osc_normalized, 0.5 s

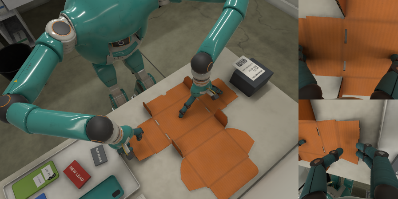R 549 -204 48, 0 33 -95, 0 -95 -33, 30, tips 0 -21 146, 12 26 148, -12 26 148. L 550 118 -2, 18 2 -98, 1 -100 -2, 126, tips 0 102 125, 12 -103 128, -12 -102 128. Base. Camera 820 -269 794, -45 24 -86, 55 84 -5

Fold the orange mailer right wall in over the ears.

[0.004, -0.001, 0.130, 0.034, 0.001, 0.000, 0.85, 0.000, 0.000, 0.000, 0.000, -0.026, -0.009, 0.000, -0.031, -0.010, 0.000, 0.000, 0.000, 0.000, 0.000, 0.000, -1.00, 0.000, -0.006, 0.002, 0.000, 0.000, 0.000, 0.000, 0.000, 0.000, 0.000, 0.000, 0.000]
